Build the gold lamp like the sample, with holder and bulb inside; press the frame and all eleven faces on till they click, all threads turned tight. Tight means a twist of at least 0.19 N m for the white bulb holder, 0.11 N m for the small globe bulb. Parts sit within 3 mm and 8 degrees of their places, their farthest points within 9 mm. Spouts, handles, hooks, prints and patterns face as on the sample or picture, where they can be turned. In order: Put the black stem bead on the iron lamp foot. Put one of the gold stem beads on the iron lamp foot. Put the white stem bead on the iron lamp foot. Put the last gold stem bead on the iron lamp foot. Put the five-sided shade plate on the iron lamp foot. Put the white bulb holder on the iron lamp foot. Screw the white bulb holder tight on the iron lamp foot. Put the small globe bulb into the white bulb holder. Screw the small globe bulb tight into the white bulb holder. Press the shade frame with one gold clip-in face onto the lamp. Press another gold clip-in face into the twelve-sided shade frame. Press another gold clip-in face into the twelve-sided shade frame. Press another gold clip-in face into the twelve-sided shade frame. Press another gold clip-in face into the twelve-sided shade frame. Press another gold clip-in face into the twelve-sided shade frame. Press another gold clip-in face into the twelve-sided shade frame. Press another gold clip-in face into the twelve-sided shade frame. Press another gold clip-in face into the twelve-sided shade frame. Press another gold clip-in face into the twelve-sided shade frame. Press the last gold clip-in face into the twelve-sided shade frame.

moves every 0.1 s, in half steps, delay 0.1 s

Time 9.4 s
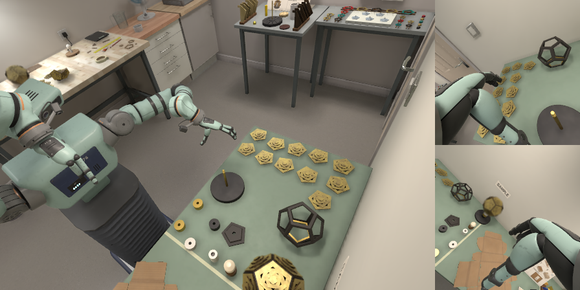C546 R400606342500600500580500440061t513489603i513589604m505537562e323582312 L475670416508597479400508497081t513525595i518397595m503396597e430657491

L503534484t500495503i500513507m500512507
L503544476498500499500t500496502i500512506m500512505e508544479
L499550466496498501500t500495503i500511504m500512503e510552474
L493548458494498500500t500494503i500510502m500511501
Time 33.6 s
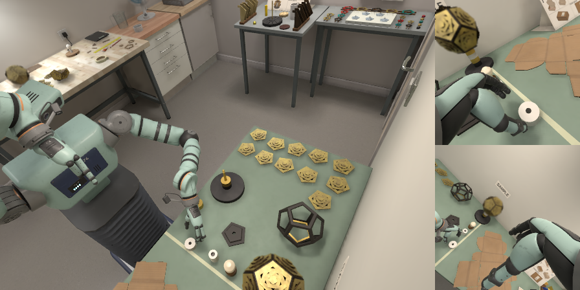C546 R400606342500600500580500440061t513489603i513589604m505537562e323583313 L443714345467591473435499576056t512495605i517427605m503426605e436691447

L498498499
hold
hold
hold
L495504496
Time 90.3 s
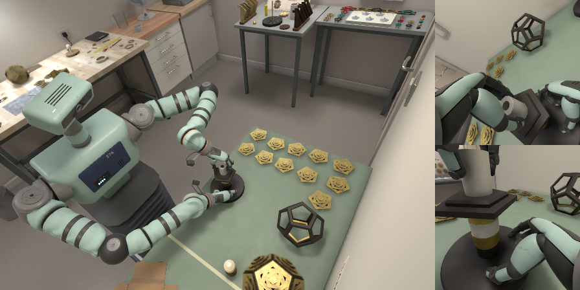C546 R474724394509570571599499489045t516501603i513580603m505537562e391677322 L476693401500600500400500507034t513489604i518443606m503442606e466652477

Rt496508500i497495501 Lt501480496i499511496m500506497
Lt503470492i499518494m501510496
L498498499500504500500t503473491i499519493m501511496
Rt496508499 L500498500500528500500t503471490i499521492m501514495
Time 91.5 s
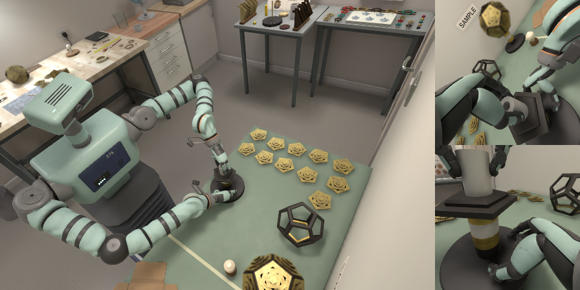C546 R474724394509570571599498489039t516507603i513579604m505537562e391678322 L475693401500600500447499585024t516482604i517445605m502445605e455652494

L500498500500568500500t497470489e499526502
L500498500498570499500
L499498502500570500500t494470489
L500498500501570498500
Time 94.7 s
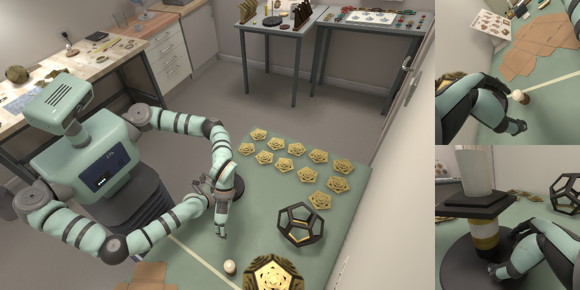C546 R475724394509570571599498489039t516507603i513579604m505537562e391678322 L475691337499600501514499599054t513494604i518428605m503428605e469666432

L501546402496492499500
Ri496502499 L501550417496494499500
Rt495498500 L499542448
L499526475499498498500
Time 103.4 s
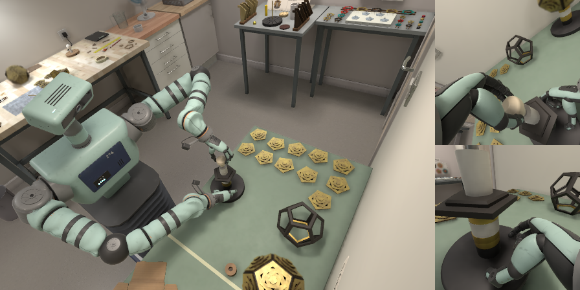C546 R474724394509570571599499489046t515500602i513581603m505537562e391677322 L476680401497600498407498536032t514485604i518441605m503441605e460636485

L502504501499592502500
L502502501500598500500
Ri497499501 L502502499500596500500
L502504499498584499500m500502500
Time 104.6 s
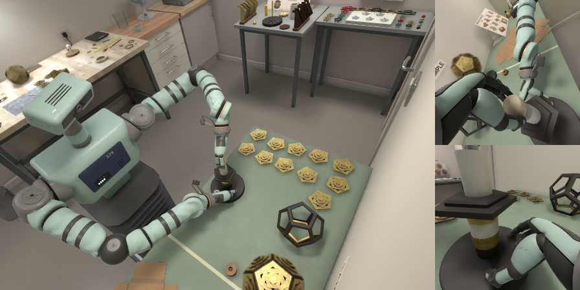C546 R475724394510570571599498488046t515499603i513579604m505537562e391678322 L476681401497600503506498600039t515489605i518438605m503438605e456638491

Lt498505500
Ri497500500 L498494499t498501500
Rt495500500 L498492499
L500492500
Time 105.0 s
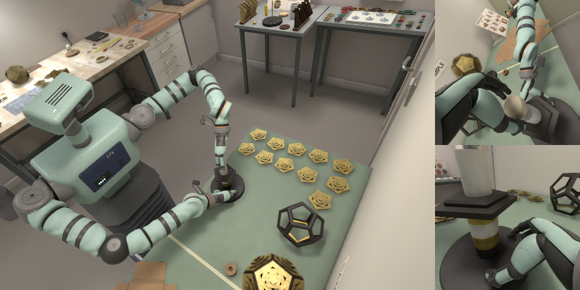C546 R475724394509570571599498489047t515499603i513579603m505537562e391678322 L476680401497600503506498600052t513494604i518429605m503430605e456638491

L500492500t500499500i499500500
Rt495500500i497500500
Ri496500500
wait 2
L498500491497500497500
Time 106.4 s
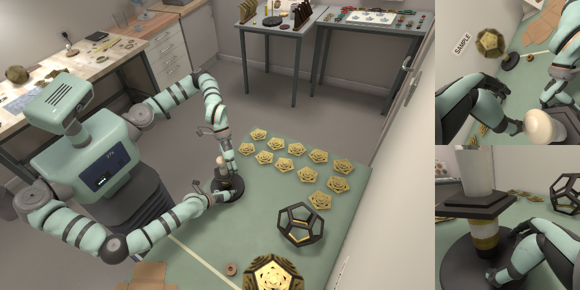C546 R475724394509570571599498489046t515499603i513579604m505537562e391678322 L483679392500600501462499593050t509492604i517429605m503429605e460640485

Ri496502499 L478498498499448498500
L478498512501448498500t502502500
L478498527500448500500t500503500
L486498540500450500500t499504500
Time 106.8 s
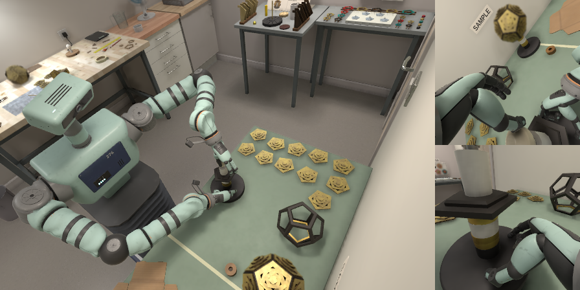C546 R474724394509570571599498489046t515500603i513580604m505537562e391678322 L479679391500600500429500571047t515489604i517429605m503429605e462638482

L497500547500450500500
Ri496501499 L511500549500448500500t496503500
L524500547499450502500
L535500537499450502500t495498500
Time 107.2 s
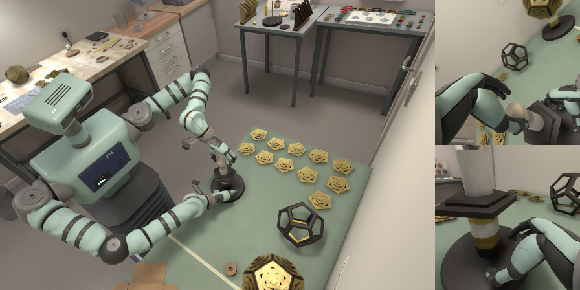C546 R474724394509570571599499489046t515500603i513581603m505537562e391677322 L478680401501600500408501538053t516495604i517429605m503429605e460635485

L536498525500452500500t497496501
L523498513502470501500t499495501
Ri496500500
Rt495499500 Lt501498500
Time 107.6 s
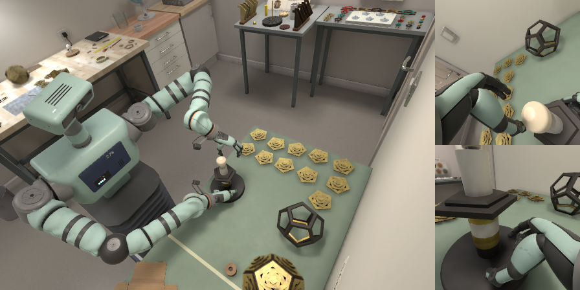C546 R474724394509570571599499489046t515500603i513580603m505537562e391677322 L485680407500600500400500507052t510494605i517429605m503429605e460634484

Lt502500500
L501498496
L512500487
L523500478
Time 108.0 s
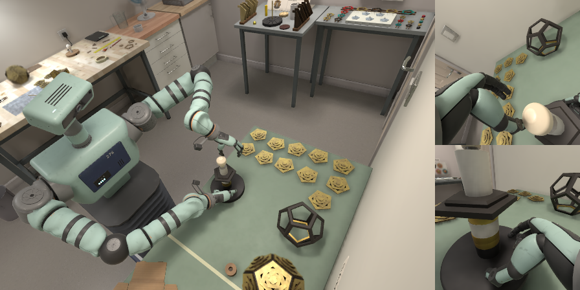C546 R474724394509570571599499489046t515500603i513580603m505537562e391677322 L485680407500600500400500507050t511492605i517429605m503429605e460634483

Rt495498500 L521500471
L512500466t505501500
L499498466
Rt495498499 L489498468t504503499
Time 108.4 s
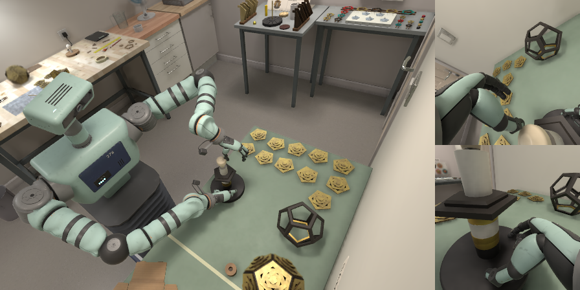C546 R475724394509570571599498489046t515499603i513580604m505537562e391677322 L489680400499600501400499507049t512491605i517429605m503429605e464637478

L481498474
L474498482t500502500
L469498493t499500500
L468498503
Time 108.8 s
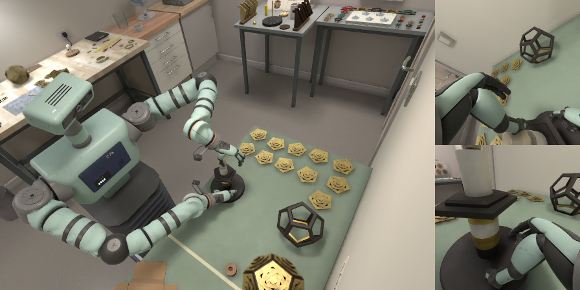C546 R475724394509570571599498489046t515499602i513580604m505537562e391678322 L485680395500600500400500507051t514493604i517429605m503429605e466637472

Rt495499500 L471498512t499499500
L477500522500500500500
Rt495500500 L485500529
L497498532t498500500
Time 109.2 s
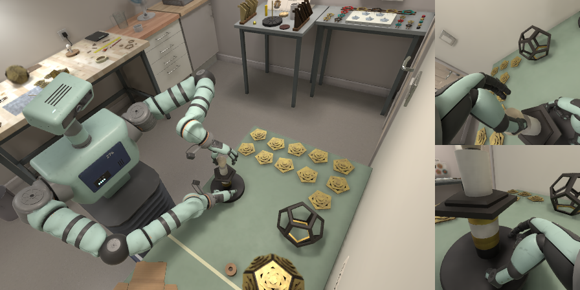C546 R475724394509570571599498489046t515499602i513580604m505537562e391678322 L479680399500600500400500507051t515493604i517429605m503429605e465635474

Rt495500500 L509498532
L517500528t497497500
Ri497500500 L511500520t498495500
L500498513t499494501
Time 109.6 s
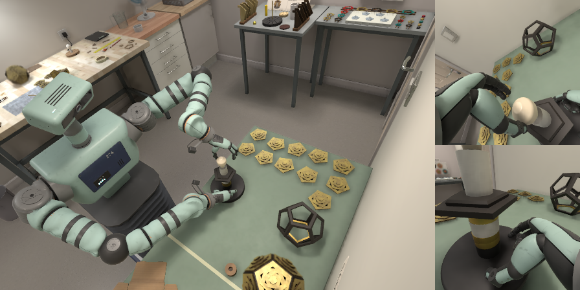C546 R474724394509570571599498489046t515500603i512581603m505537562e391677322 L480680405500600500400500507054t512496604i517429605m503429605e462634481

L495498503t500495501
L492500491t501496500i500503500m500502500
L486502483t501496500i500505500m500505500
L483502478t502501500i500505500
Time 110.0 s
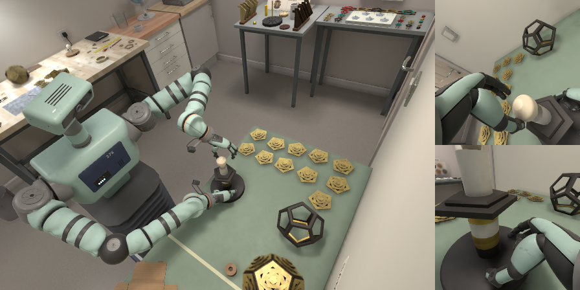C546 R474724394509570571599498489046t515500603i513580604m505537562e391678322 L479680405500600500400500507048t511491605i517430605m503430605e461634482

L485502479t502502500i500505500m500505500
Rt495500500 L490502485i500505500m500504500
L494500492i500505500m500504500
Li500505500m500504500
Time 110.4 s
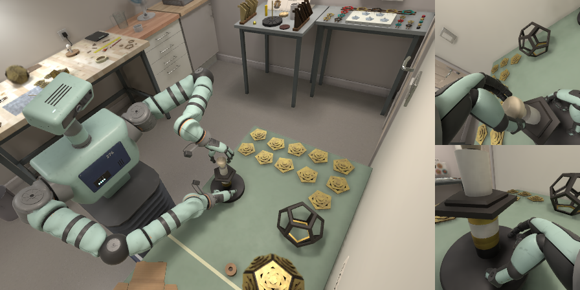C546 R475724394509570571599498489046t515500603i513580604m505537562e391678322 L476681401500600500400500507043t512492604i517437605m503436605e464635477

Li500505500m500504500
Li500505500m500504500
Li501500500m500504500
Lt500496500i500502500m500499500
Lt501490500i500505499m500501500
Lt501484498i500510497m500503498
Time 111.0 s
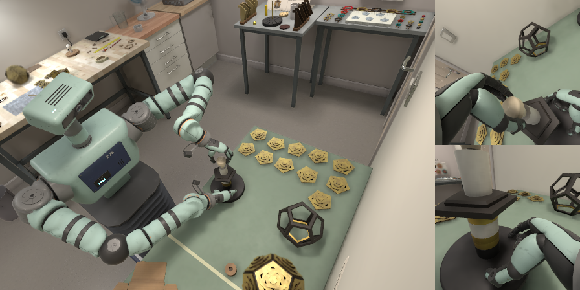C546 R475724394509570571599498489046t515499603i513580604m505537562e391678322 L476681401500600500400500507038t513492604i518441605m503440605e464635477

L498498499500520500500t501483497i500511497m500505498
L498498499500548500500
Ri496501499 L499498502500564500500t501484497i499514497m500508499
L499498502500568500500
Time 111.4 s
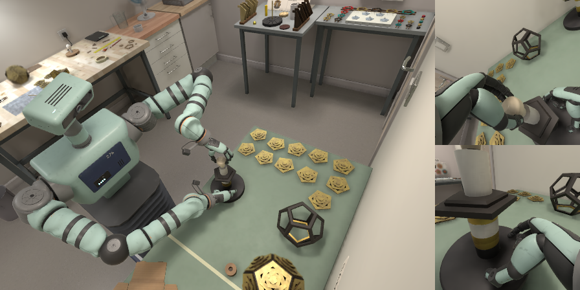C546 R475724394509570571599498489046t515499603i513580604m505537562e391678322 L476681401500600500403500524031t513485604i518442605m503441605e462635481

L500498500500568500500
L500498500500568500500
L499498502500568500500
Rt495500500 L499498502499568502500
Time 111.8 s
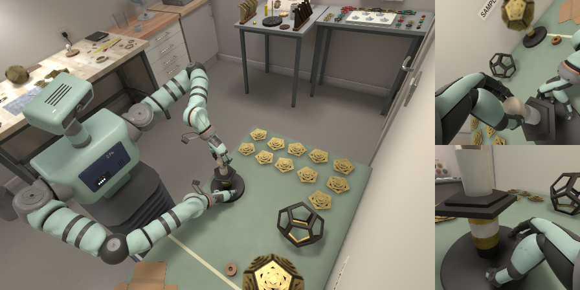C546 R474724394509570571599499489046t515500603i513580603m505537562e391677322 L476681401500600501428500569031t513486604i518443606m503442605e454633492

Ri496500500 L499498502499568502500
L501498502500568500500
L501498502500568500500
L501500502499568502500
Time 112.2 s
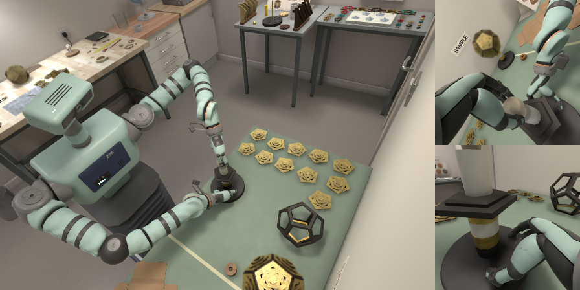C546 R474724394509570571599498489046t516500603i513581603m505537562e391677322 L475681401501600500473500596031t514486604i518443606m503442605e452632494

Rt495499500 L502498501499568502500
Ri496499500 L502498501502568501500
L502498501500548500500t498482496m501505498
Rt495498500 L502498501500520500500
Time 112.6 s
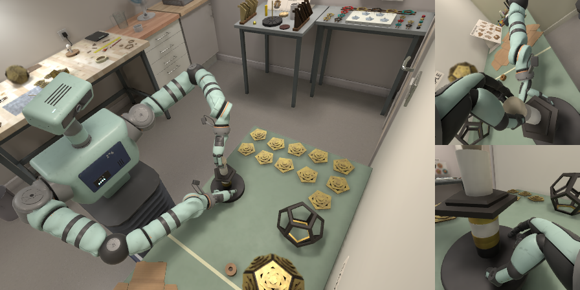C546 R474724395509570571599498489046t516501603i513581604m505537562e391677322 L475681401500600500524500597031t515486605i518443606m503443605e456638491

hold
Ri496499500
Lt497484497i499512496
Lt498493499i500505499m500502499
Rt495497500 L502496501t500501500i500499500m500499500
Rt494497499 Li500499500m500499500
Lt500502500i500499500m500498500
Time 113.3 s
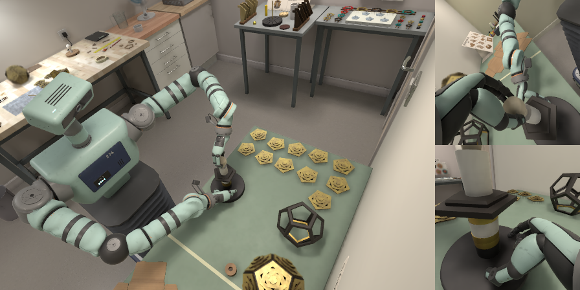C546 R475724394509570571599498489046t516500603i513580604m505537562e391678322 L475681401501600500533500595032t515487605i518442606m504442605e457639490

Lt500502500i500499500m500498500
L500496500t500504500i500497500m500496500
Ri496500499 Lt499505500i499489499m500491500
Lt498502500i499490499
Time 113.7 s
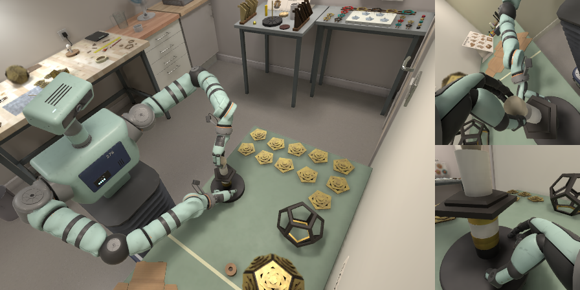C546 R475724394510570571599498488046t515499602i513579604m505537562e391678322 L475681402501600500532500595037t516489605i518439606m504439605e457639490

Rt495499500 L500498500500490500500t498499500i500494500m500495500
L498498499500478500500t498498500i500499500
Rt495500500 L498500499500458500500i500501500
L500500500500436500500
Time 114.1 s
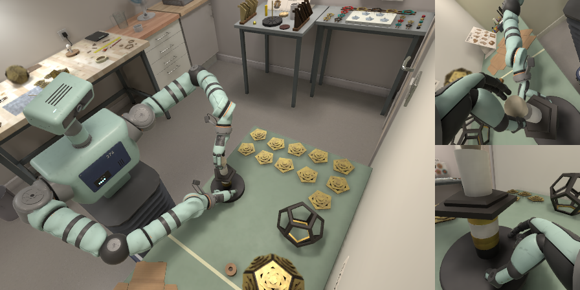C546 R475724395509570571599498489047t515499603i513580603m505537562e391678322 L475681402500600500525500597047t514490605i518430606m504432605e456638491

Ri496500500 L499498502500422500500
L498498501500418500500
L498498499500418500500
L501498498498418499500
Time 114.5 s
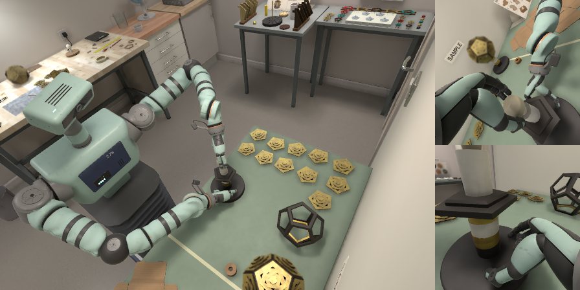C546 R474724395509570571599498489046t515500603i513580603m505537562e391677322 L475681402500600501470499595046t513490605i518431605m504432605e451632495

L502500499498418499500
L502500501500416500500t500499500i500501500m500501500
L500498500500416500500t500495500i500505500m500505500e541514452
L500498500500418500500
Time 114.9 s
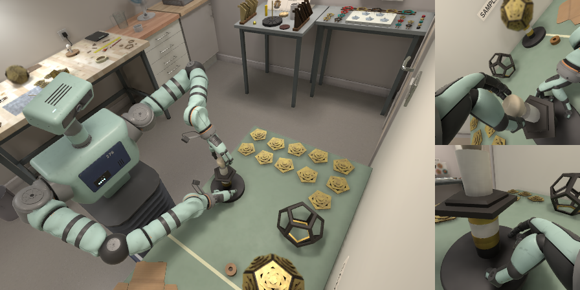C546 R474724395509570571599498489046t515500603i513580604m505537562e391678322 L476681402500600500419500559046t513490605i518431605m504432605e455634491

L500498500500430500500t500495500i500505500m500505500
L500498500500450500500t500496500i500505500m500505500
Rt495500500 L498498499500472500500t500501500i500505500m500505500
Lt500501500i500505500m500505500
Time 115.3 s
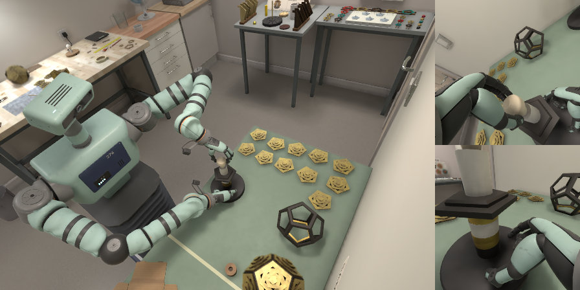C546 R475724395509570571599498489046t516500603i513580604m505537562e391678322 L476681402500600499401500512035t512485605i518437605m504438605e463635480

L500500500502498501500t501498500i500502500m500501500
Lt501490499i500505499m500503499
Lt501483497i500509498m500504498
Lt502481496i499511497m500506498
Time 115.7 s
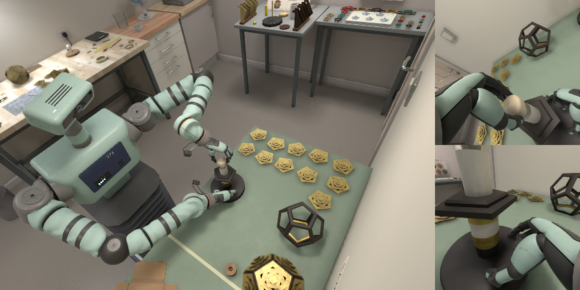C546 R475724395509570571599498489046t515500603i513580604m505537562e391678322 L476681402500600500400500507032t512484605i518439606m504440605e463635478

Li499511497
Ri496499500 Lt502481496i499513497m500507498
L500498500500508500500
L498498499500534500500
L498498499500558500500
L498498499500566500500
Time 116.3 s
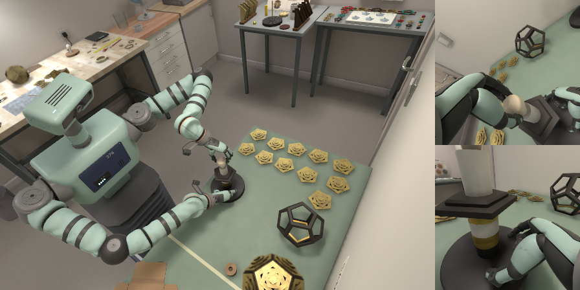C546 R475724394509570571599498489046t516500603i513580604m505537562e391678322 L476681402500600500402500519031t513484605i517440605m503441605e462635481

L498500499500568500500
L498500499500570500500t499482495
L496498499499570502500
Rt495500500 L496500499499568502500t495483495i501515496
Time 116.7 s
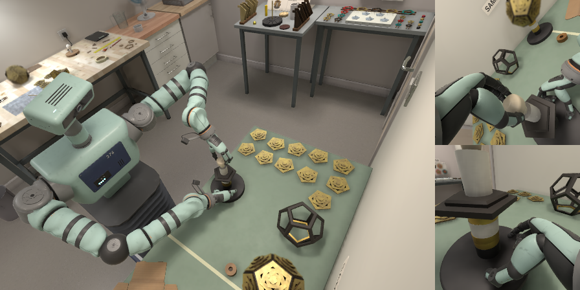C546 R475724394509570571599498489046t515500603i513580604m505537562e391678322 L476681402501600501424500565030t517483605i517439606m503441605e454633492

R498498499500500500500 L498498499500488500500t491484496
Rt495500500 L498498499
Lt488484496
Ri499501499
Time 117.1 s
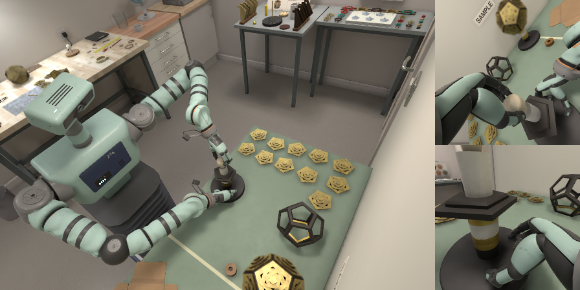C546 R475724395510570571599497489046t514499603i511579604m505537562e391678321 L476681402500600501429500570030t518483605i518440605m503442605e453633493

hold
Lt494487497i499510498m501505499
Ri500501500 L498496499t498496499i500503499m500502499
Ri500502500 Lt500501500i500499500m500499500
